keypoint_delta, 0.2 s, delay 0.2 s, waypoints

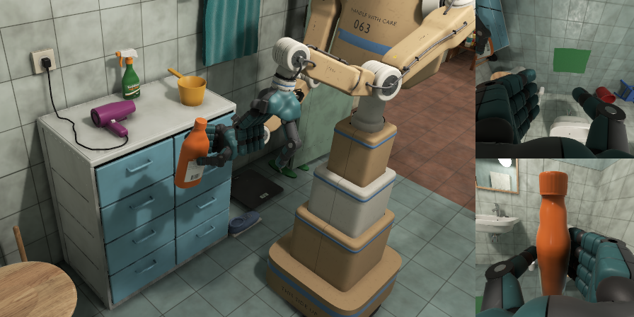R -88 861 1312, -80 -5 -60, -59 -11 80, 54, tips 0 -45 180, 43 34 183, 14 34 183, -14 34 183, -43 34 183. L 119 680 1061, -14 98 -16, 78 1 -63, 72, tips 0 51 181, 43 -47 184, 14 -47 184, -14 -47 184, -43 -47 184. Camera 1792, 3 55 83, 100 -6 0

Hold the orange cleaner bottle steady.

R505499456527500487530498449t500519496i500491498m500491498r500491498l500491498 L490490508468493477513503528t500501500i500499500m500499500r500499500l500499500
